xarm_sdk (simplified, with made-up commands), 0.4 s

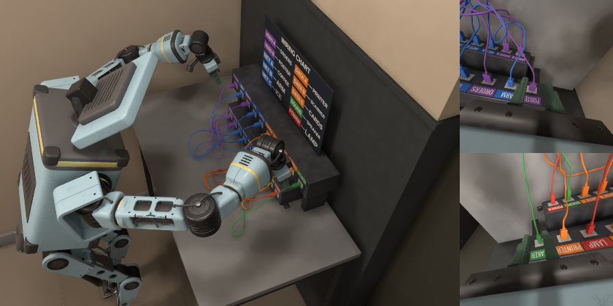R 675 -295 197, 34 0 -94, 1 100 0, 25. L 651 307 213, 34 0 -94, -1 100 0, 34. Base. Camera 129 -1118 1388, 26 63 -74, 93 -37 1
right.set_servo_cartesian([675.0, -294.9, 197.4, -179.8, 19.6, 179.7])
right.set_gripper_position(193)
left.set_servo_cartesian([651.2, 307.4, 212.9, -179.8, 19.7, -179.6])
left.set_gripper_position(263)
base.move(0.0, 0.0, 0.0)

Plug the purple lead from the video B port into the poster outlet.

right.set_servo_cartesian([675.2, -295.2, 197.3, -179.8, 19.6, 179.7])
left.set_servo_cartesian([613.6, 307.4, 224.7, -180.0, 19.2, -179.6])
base.move(0.2, 0.0, 0.0)
